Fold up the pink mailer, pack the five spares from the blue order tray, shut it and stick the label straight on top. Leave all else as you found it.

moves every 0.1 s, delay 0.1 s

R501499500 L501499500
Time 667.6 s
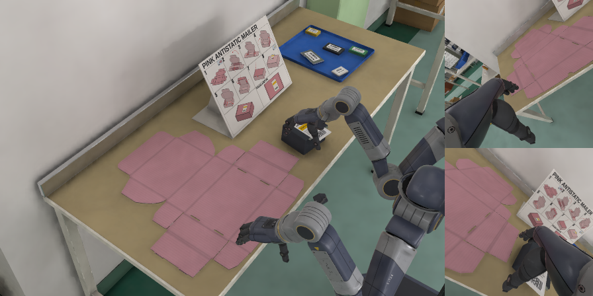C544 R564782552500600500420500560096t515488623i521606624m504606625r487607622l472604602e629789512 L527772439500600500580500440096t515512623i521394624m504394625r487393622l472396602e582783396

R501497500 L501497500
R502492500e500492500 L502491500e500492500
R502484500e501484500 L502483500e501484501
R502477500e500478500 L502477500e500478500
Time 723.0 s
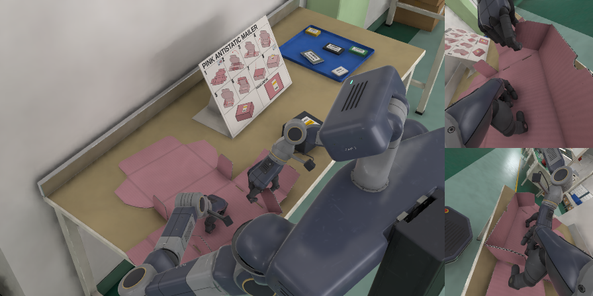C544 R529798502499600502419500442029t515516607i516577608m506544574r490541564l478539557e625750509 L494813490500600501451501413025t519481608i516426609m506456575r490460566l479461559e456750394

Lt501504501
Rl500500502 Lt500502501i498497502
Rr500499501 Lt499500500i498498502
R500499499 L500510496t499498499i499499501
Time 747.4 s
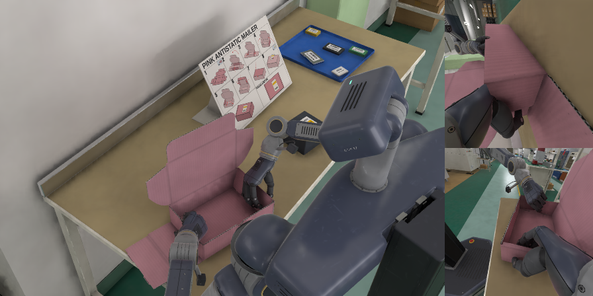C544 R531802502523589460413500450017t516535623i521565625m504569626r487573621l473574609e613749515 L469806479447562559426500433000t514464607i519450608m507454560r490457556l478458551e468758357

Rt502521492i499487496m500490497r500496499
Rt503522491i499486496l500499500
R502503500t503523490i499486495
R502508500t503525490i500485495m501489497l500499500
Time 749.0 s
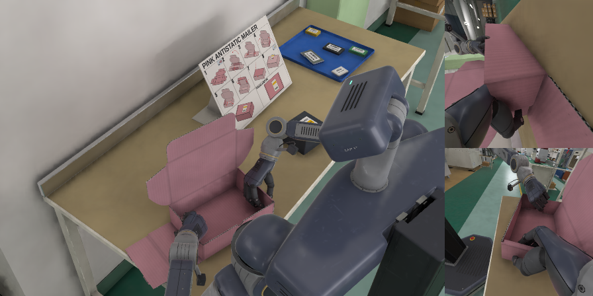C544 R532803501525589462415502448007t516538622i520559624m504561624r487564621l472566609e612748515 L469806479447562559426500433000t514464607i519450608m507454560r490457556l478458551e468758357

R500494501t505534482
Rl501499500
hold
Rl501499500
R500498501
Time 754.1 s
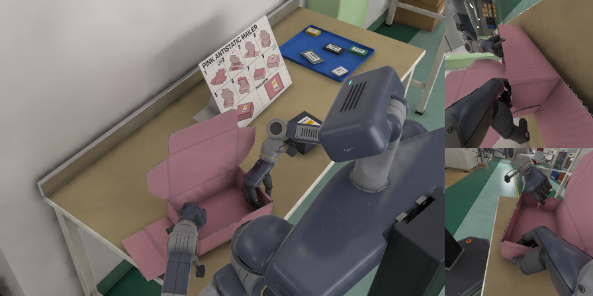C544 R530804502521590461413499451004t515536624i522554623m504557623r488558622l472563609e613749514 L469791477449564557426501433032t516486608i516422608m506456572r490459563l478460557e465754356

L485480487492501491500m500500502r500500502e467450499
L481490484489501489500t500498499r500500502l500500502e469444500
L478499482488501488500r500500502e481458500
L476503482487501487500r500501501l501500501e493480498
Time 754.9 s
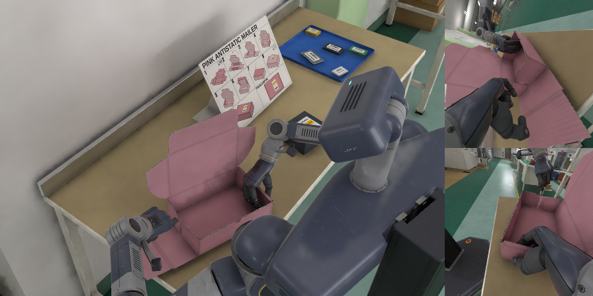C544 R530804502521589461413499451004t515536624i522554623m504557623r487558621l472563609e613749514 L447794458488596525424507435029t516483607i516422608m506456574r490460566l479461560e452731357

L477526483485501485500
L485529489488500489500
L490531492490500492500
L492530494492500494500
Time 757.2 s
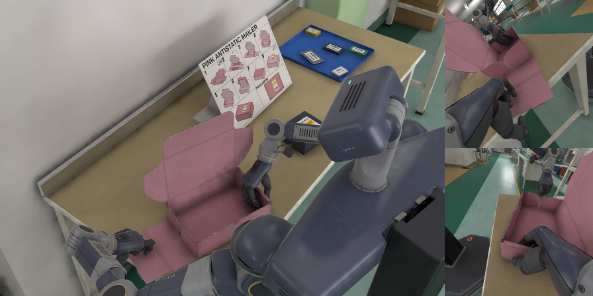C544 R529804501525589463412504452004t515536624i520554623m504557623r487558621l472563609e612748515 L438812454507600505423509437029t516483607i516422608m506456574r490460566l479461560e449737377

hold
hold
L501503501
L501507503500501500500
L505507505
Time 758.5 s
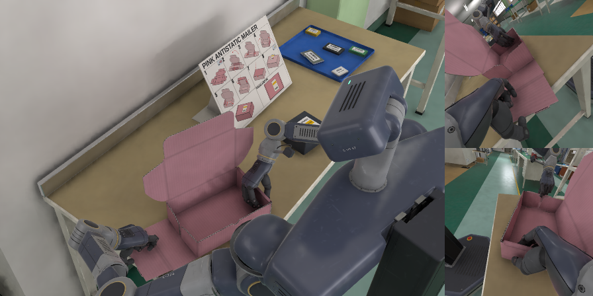C544 R529804501525590463412504452004t516536624i520554623m505556623r488558622l472563609e612748515 L441808457507600505423509437030t516484607i516423608m506456574r490460566l479461560e448735377

L514479508
R502504499 L517482510e497491500
L519484512501500498500t500498499e497493503
L521486513502500497500e499497502
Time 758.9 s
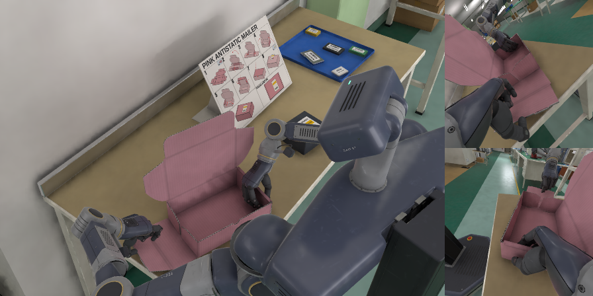C544 R530804502525590463412504452004t516536624i520554623m505556623r488558622l472563609e612748515 L445800460507600506423509437031t516485607i516423608m506456574r490460566l479461560e447731376

L522489513503500497500t500497499e500501502
L517494510502500497500
hold
L497504497502500497500
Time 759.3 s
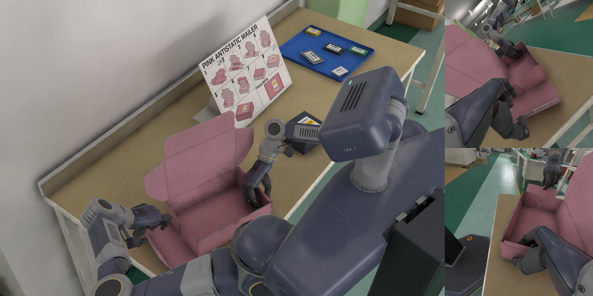C544 R530804502525590463412504452004t516536624i520554623m505556623r488558622l472563609e612748515 L451795465510599508423513437028t516482606i516423608m506456574r490460566l479461560e447731376

L485508489504500494500
L479513485505500493500
L479517485505500493500
L483520488504500494500t500501501
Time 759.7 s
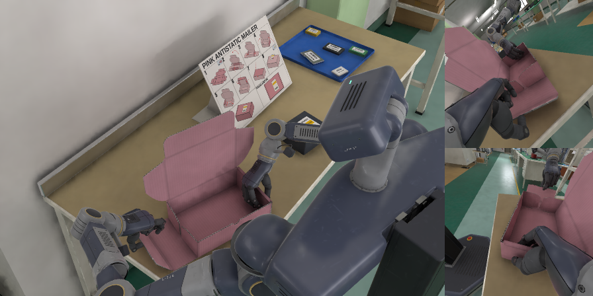C544 R530804502525590463412504452004t516536624i520554623m505556623r488558622l472563609e612748515 L445799460518597514425523438028t516482606i516423608m506456574r490460566l479461560e449737375

L487522491503500496500e504511510
L492523494502500498500e503508511
L497521497t500501500
L504515501
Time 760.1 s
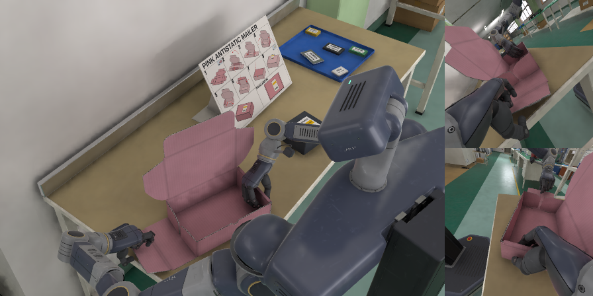C544 R529804501525589463412504452004t516536624i520554623m505556623r488558622l472563609e612748515 L440808457523595518426530439029t516483607i516423608m506456574r490460566l479461560e451742379

L508506504499500502500
L509501506498500503500
L509499506
L509491505499500501500
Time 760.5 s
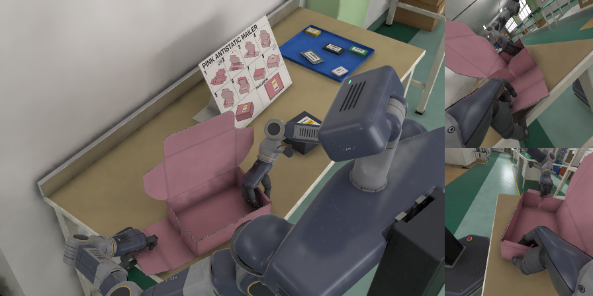C544 R529804501525589463412504452004t516536624i520554623m505556623r488558622l472563609e612748515 L443811459521596517425527439029t516484607i516423608m506456574r490460566l479461560e451743379

L509480504499500501500
L509473506499500502500e494485492
L510472507498500502500e493483495
L513472508498500503500e493483497
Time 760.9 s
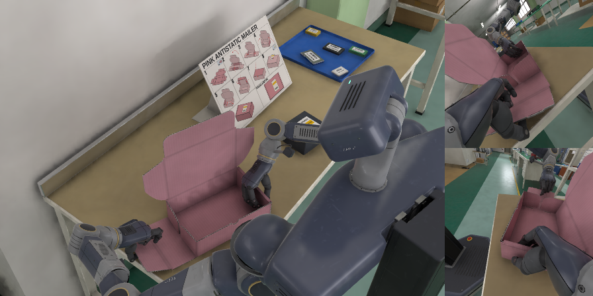C544 R529804501525589463412504452004t516536624i520554623m505556623r488558622l472563609e612748515 L446803461519597515425524439030t516484607i516423608m506456574r490460566l479461560e449737376

L516472509498500503500
L519473512498500503500
L522475514497500503500
L526477517497500504500e494483510
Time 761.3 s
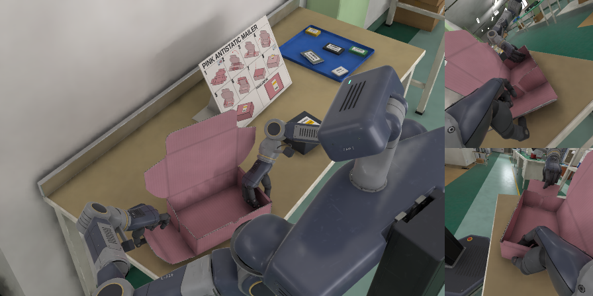C544 R530805501525589462412504452004t516536624i520554623m505556623r488558622l472563609e612748515 L453791466514598511424518438030t516484607i516423608m506456574r490460566l479461560e447730376

L529480519497500504500t500499499e494481514
L533485520497500504500e495483518
L535489522497500504500e496485523
L536494522497500504500e498488527
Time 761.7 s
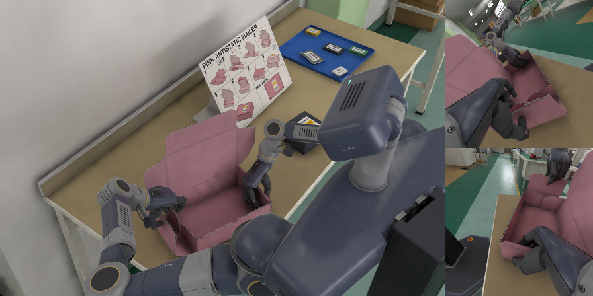C544 R529805501525589462412504452004t516536624i520554623m505556623r488558622l472563609e611748515 L465784474508599506423511437029t516484607i516423608m506456574r490460566l479461560e444723383

L534498521497500504500e500491529
L514500508499500501500e500497511
L486499490502500498500e500506487
L468502479504500496500e501513474
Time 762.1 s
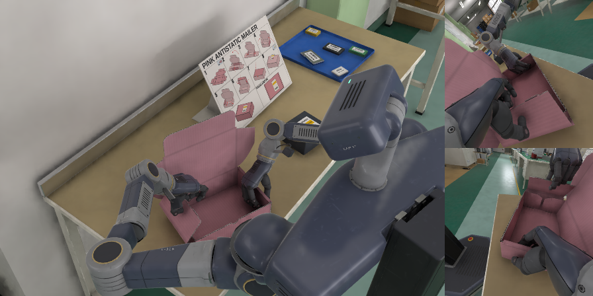C544 R529805501525589462413504452004t516536624i520554623m505556623r488558621l473563609e611748515 L472783478506600504423507437029t516483606i516423608m506456574r490460566l479461560e444721387

L465506477504500496500t501500500e502513475
L468512478503500496500e504516480
L470516480503500496500e505518485
L472518481503500495500e506518488
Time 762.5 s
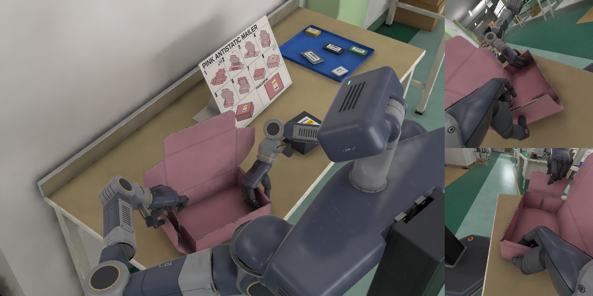C544 R529805501525589462412504452004t516536624i520554623m505556623r488557621l473563609e611748515 L459786470511599509423514438029t516483607i516423608m506456574r490460566l479461560e446728377

L472517481504500495500e506517491
L473511482505500494500t499501500e505514495
Rt510533483i500486494m500494497r500497499 L473504482505501494500e503510499
L474493482505501493500e501504500
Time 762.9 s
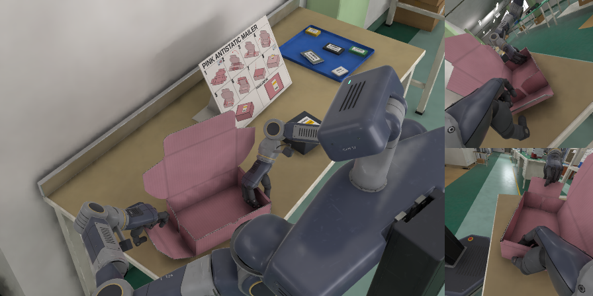C544 R529805501525589462412504452004t516536624i520554623m505556623r488557621l473563609e611748515 L447792462520597516425525439029t516483607i516423608m506456574r490460566l479461560e448734374

L474482482505501493500e499498501
L473476482505502493500e497494506
Ri497485493 L474476482505502492500e497494510
L482483488504502494500
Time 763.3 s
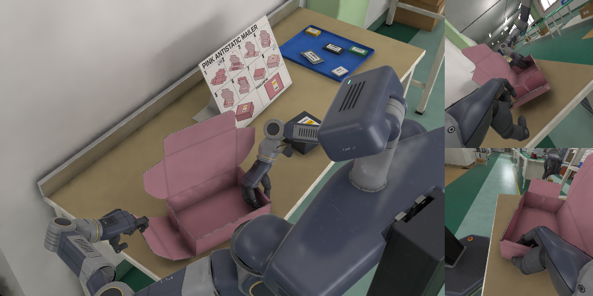C544 R529805501525589462412504452004t517536624i522554623m505556623r488557621l473563609e611748515 L436784454531592524427539444029t516484607i516423608m506456574r490460566l479461560e447732375

L494492495
Ri501487494
hold
hold
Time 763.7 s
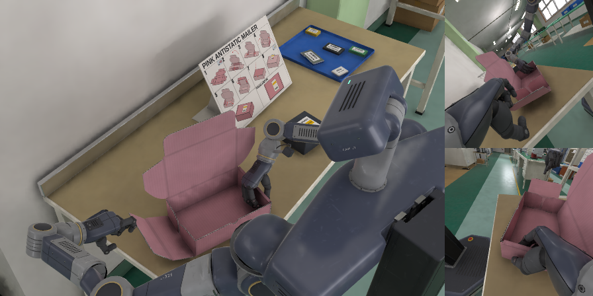C544 R529805501525589462412504452004t516536624i520554623m504556623r488557621l473563609e611748515 L433781451535590526428543446029t516484607i516423608m506456574r490460566l479461560e447732376

Rt509533483i499486493 L501500500t501501502i500498503m500500502
Lt502506510i500491512m499498516r500501506l500501502
Lt502515516i502481516m498484537r499495532l502504516
Lt499523513i503477511m498452546r495465553l498486541
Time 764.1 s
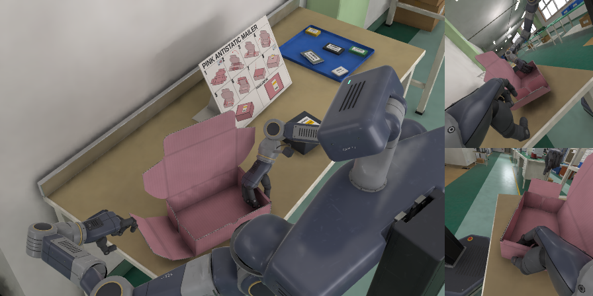C544 R529805501525589462412504452004t517536624i522554623m505556623r488557621l473563609e611748515 L432781451534590525428543446053t518495621i516406623m505448604r489460589l480465571e447732376

Lt498520506i505487505m499443532r498436545l493451544
Lt500512501m500461512r499441520l492439525
Lt499505499i502498499m500480500r501472502l495450500
Li501497499m500492499r500489498l500480494
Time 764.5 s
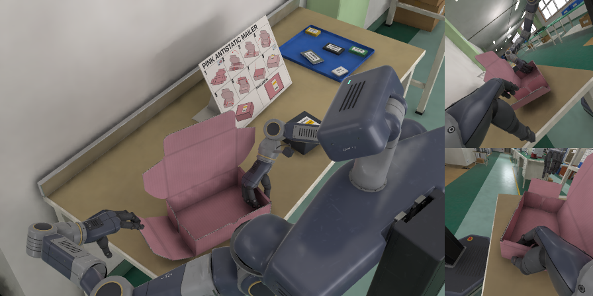C544 R529805501525589462412504452004t517536624i522554623m505556623r488557621l473563609e611748515 L432781451534590525428543446096t516511623i521397625m504399626r488398623l472404607e447732376

Ll500491495
hold
L501502497501495500500t500488501i500513501m500509500r500508500l499508504
L502508491502488498500t500483501i500516501m500513500r500512500l500511505
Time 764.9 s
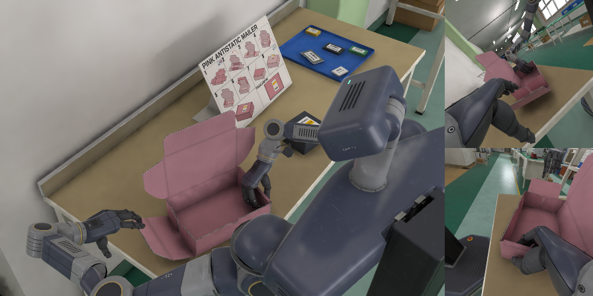C544 R529805501525589462412504452004t517536624i522554623m505556623r488557621l473563609e611748515 L432782451534590527429543444096t515509623i521398625m504396625r487396622l473401605e448733374

Ri498485493 L502512486503483497500t500484501i500513500m500512500r500511500l500511504
L502513486504482497500t500486500i500512500m500512500r500511500l500512502e517518463
L503517489505484496500t500487500i500513500m500512500r500511500l500511500e518519472
Ri495484492 L505525493506489495500t500493500i500511500m500512500r500511500l500504500e516523487
